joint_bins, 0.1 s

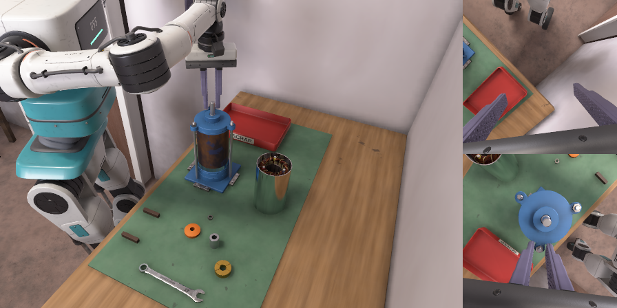R joints 103 20 -93 94 -77 90 157, 446 -46 226, 0 0 -100, -99 -11 0, 22. L joints 135 57 -116 112 -64 94 -100, 392 274 302, 0 0 -100, -50 87 0, 128. Torso joints 385. Base. Camera 484 -860 737, 2 76 -65, 100 -1 2

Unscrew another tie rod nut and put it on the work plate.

128 128 128 128 128 128 128 0 128 128 128 128 128 128 128 255 128 128 128 128
